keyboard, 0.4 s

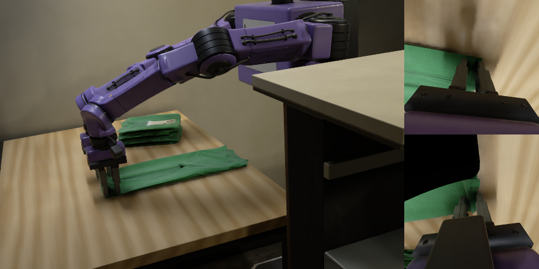R -329 509 1234, -1 100 0, -94 -1 -35, 21. L -285 509 1116, -1 100 0, -94 -1 -35, 21. Base. Camera 526, -3 32 95, 100 8 0

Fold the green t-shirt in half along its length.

R> d3 w1 x6 L> d3 w1 x4
